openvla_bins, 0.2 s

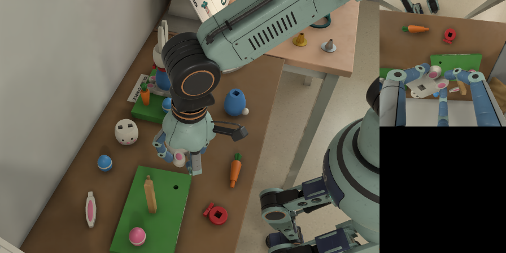R -3 66 761, -2 61 79, -69 57 -46, 42, tips 0 -37 147, 11 6 139, -32 20 147. Base. Camera 807, 0 -61 -79

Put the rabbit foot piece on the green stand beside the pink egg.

124 132 118 129 96 90 48 128 128 128 128 128 128 128 128 128 128 128 128
